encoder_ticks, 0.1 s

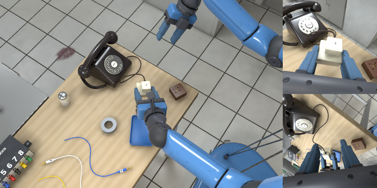R joints 10 13 101 29 -100 -126, 559 -197 188, 28 43 -86, -76 -45 -47, 47. L joints -13 0 82 58 -38 100, 554 -12 94, 61 -67 -42, -78 -60 -18, 50. Torso joints 845. Camera 302 429 1104, 23 -38 -90, -89 -46 -3
2167,2198,3195,2374,914,617,47,1901,2048,2987,2709,1619,3191,50,845

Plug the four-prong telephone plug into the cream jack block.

2195,2192,3209,2380,907,591,47,1977,1999,3050,2691,1548,3234,40,845
